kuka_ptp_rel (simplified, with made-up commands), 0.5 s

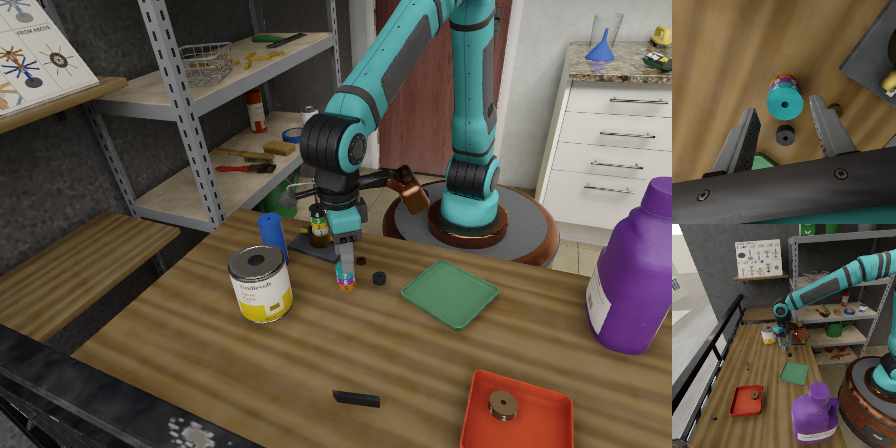R joints 18 12 103 0 64 -138, 715 -207 70, 0 0 -100, -86 -51 0, 48. Camera 1254 -1 542, -76 -31 -57, -31 95 -9

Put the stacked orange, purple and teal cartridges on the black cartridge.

PTP_REL {A1 0.11, A2 0.76, A3 1.33, A4 0.00, A5 -2.09, A6 -0.10}
